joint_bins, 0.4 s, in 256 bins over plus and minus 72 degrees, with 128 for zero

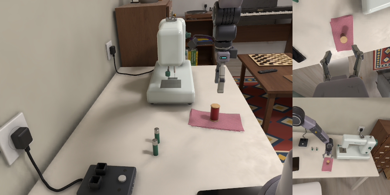R joints -2 52 91 1 37 -86, 494 20 885, 0 1 -100, 100 -4 0, 60. Camera -118 137 1156, 88 15 -45, 14 -99 -7

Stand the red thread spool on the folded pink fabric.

128 124 131 128 129 128 167
